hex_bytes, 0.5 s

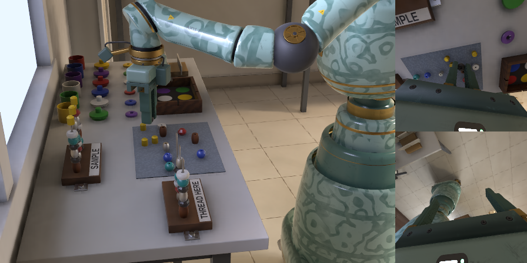R 128 244 1640, 0 100 0, -2 0 100, 110. L -105 467 1025, -1 100 0, 28 0 96, 17. Camera 520, 0 44 90, 100 1 0

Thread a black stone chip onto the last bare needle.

80080080080080080000056A3F749D7F27F7531FFE
